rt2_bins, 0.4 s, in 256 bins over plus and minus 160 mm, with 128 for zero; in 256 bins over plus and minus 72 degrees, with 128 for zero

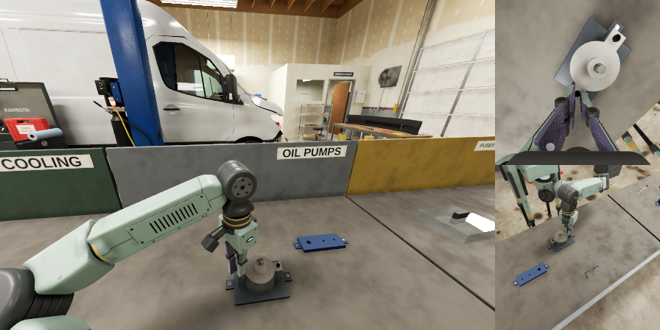R 552 -47 72, 0 0 -100, -86 -51 0, 8. Base. Camera 247 -16 466, 92 -16 -35, -17 -98 0

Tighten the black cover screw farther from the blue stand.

0 128 128 128 128 128 128 207 128 128 128
